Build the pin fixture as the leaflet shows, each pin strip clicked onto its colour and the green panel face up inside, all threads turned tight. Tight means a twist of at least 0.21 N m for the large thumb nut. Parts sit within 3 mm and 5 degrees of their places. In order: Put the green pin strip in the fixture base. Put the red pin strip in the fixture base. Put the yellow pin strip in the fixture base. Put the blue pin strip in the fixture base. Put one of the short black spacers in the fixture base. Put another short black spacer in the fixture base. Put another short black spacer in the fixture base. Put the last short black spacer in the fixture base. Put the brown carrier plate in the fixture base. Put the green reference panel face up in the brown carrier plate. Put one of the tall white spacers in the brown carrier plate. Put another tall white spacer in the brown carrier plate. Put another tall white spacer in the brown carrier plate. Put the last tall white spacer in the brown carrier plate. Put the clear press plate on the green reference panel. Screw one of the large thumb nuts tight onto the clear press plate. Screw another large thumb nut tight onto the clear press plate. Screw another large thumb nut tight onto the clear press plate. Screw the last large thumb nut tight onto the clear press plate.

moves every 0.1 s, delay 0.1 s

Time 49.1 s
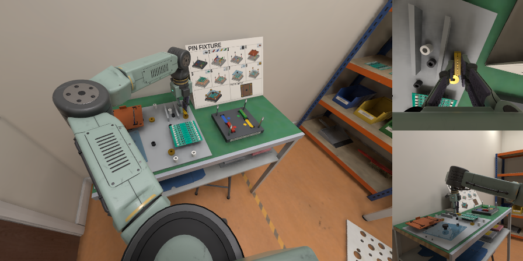C548 R485617392500600500584500554013e441551313

R500478500
R502465500
R508456497499501500500
R518452494e510485501
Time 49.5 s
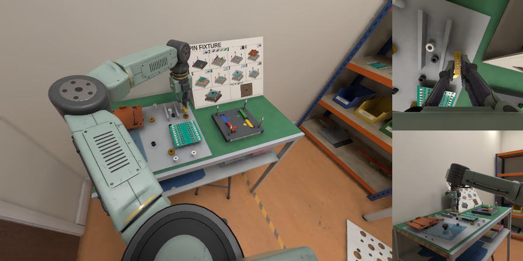C548 R486606392500600501584499554013e443545312

R530460490500503501500e511492506
R542472487500504501500e514494508
R552484484499505500500e518492509
R557493482499506500500e521493511
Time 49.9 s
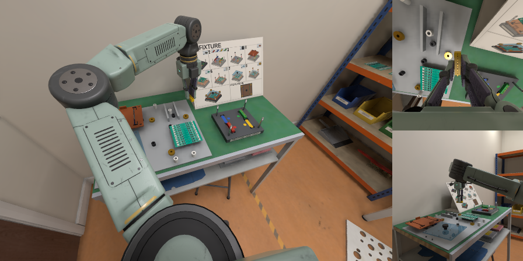C548 R499591388500600500586500551013e449541315

R560498481500506500500
R560500481500506499500
R559500481500506499500e525506517
R560500481500506499500e529511520
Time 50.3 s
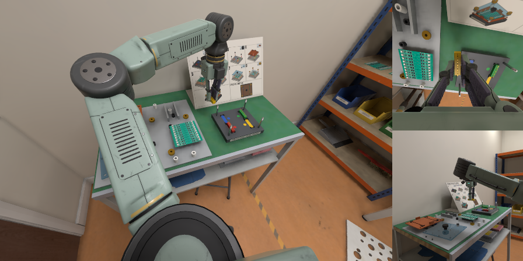C548 R524590380500600500590500543013e459540321

R560502481500505500500e533508519
R561502481500505500500
R556505482500505500500
R547510485500505499500
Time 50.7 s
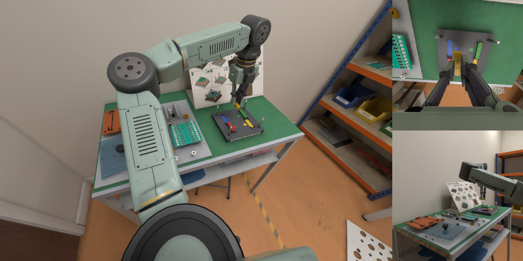C548 R548591372499600500593501536013e473542327

R536514489500504499500
R523514493
R512509496500501499500
R505504498
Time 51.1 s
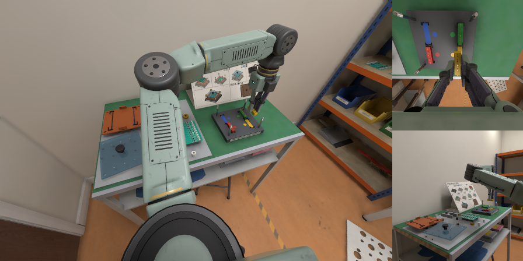C548 R562596368500600500595500532013e480544330

hold
hold
hold
R499504501
R498509502
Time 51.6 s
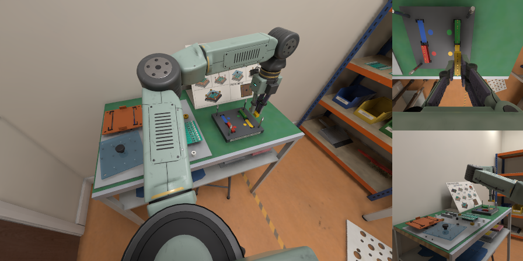C548 R563596368500600500595500531013e480544330

R499515501
R500519501500501500500
R500522500
R500524500
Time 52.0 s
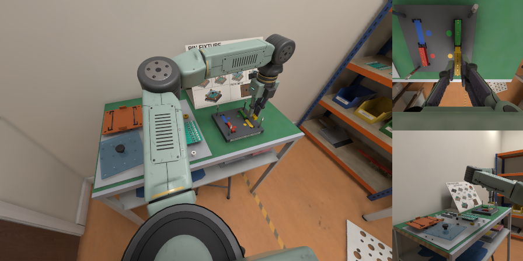C548 R562603368500600500595500530013e480548331

R500521500
R500517500
R500512500
R500510500
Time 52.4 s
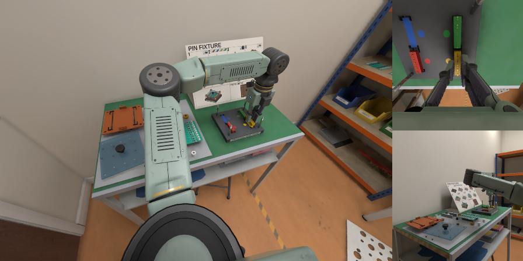C548 R562611368500600500595500530013e479551332

R500509500
R500511500
R500514500
R499517500
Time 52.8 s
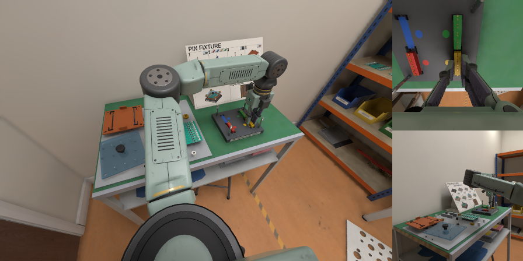C548 R562612369501600501595499530013e479552333

hold
hold
R500511500
R500505500
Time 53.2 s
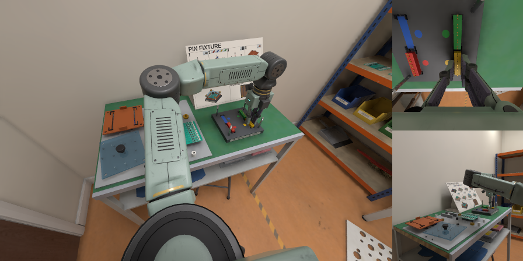C548 R562612369501600501595499530013e479552333

R500501500
R500498500
hold
hold
R500497500499500501524
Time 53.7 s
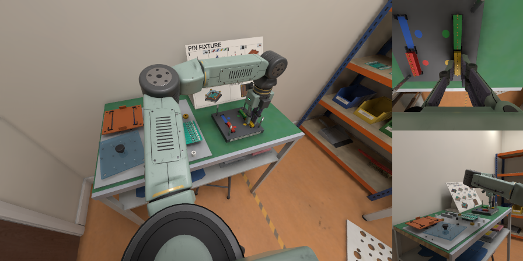C548 R562612368501600500595499530013e479551332

hold
R500497500
R500497500
R500487500
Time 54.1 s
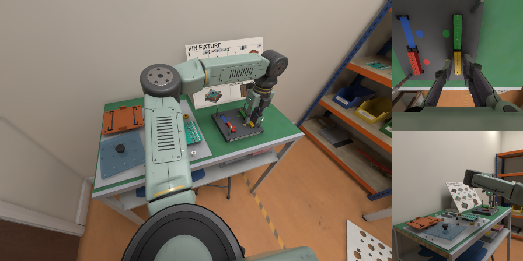C548 R562611368500600500595500530034e479551332

R499475500500501500500
R493464501500505500500
R486460504500512500500
R475466507500522500500
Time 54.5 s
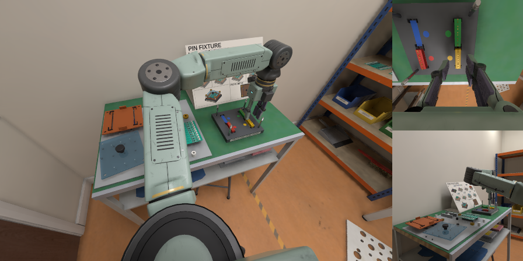C548 R560600369500600500597500526037e478545330

R466477510500532500500
R456490512500540500500
R450497514500546500500
R446501515500549500500
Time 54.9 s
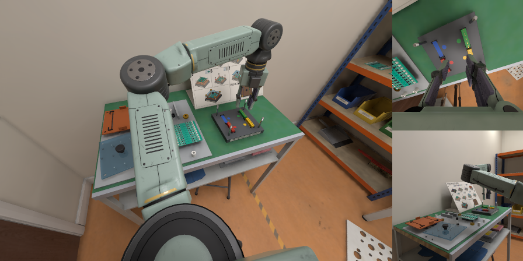C548 R545592373500600500598500478037e466546327

R447501515500549500500
R447501515501550501500
R446500515501551501500e472507487
R447500514500550501500e475501485
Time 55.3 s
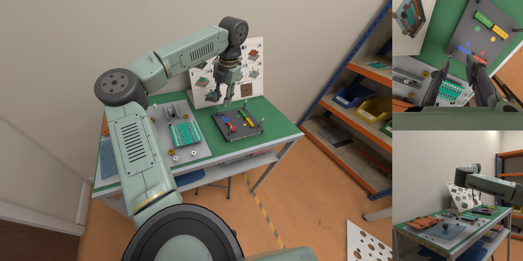C548 R524592379500600500560500420037e454551322

R445500515500551501500e476504486
R447500515500550500500e479500486
R447501515500550500500e481497485
R447503515500550500500e483500486
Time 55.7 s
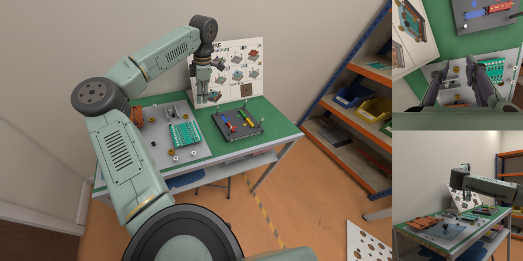C548 R501592385500600500493500400037e444551316

R447507515501550501500e484510490
R447517515501549501500
R448527514500549501500
R455532513500543501500
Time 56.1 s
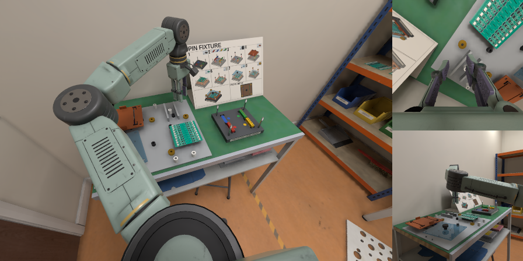C548 R479596391500600500431500428037e438557312

R463533511500536500500
R475525507500525500500
R484516504501515501500
R493507502501507501500
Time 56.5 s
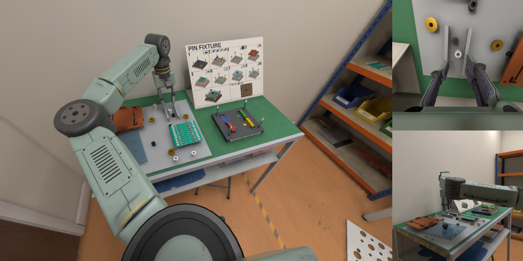C548 R465608395501600499406500465037e435563311

hold
hold
R501500500500500500500
R501501500
R501504500
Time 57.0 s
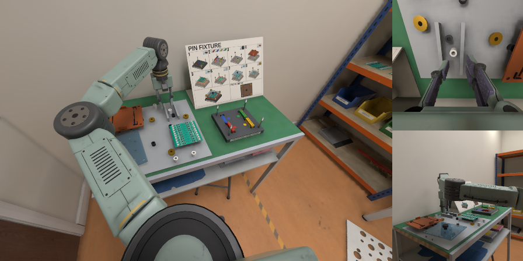C548 R464609395500600500405500469037e435564311

R500508500
R500514500
R500519500
R500518500
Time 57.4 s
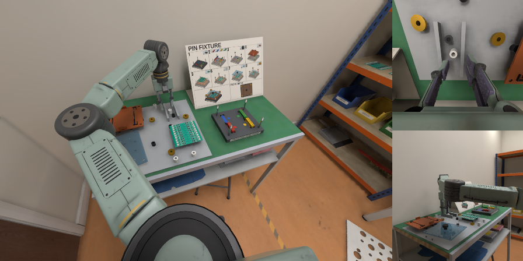C548 R465613395500600500405500469037e434566311

R500512500
R500505497
R501502494
R502500490
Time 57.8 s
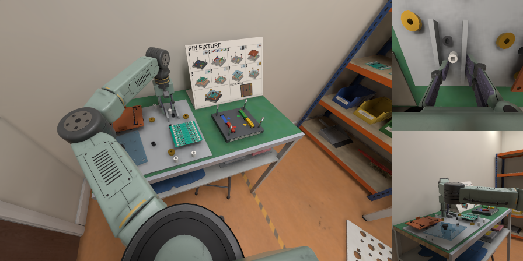C548 R465618394500600500405500469037e433568310

R504500486
R503499482
R503500481
R504500481
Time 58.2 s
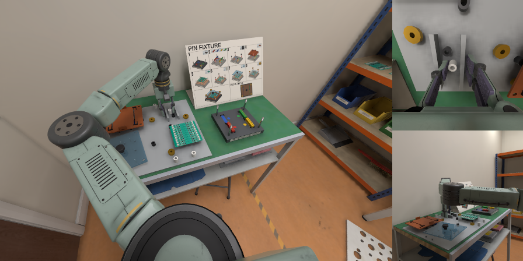C548 R466618388500600500405500469037e429568305

R505500481
R505500482
R506500482
R506500483
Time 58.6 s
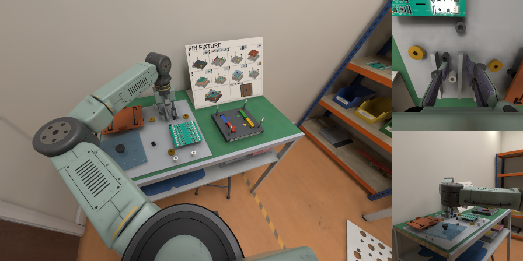C548 R468618381500600500405500469037e425568301

R506500483
R504500487
R503499492
R501497498
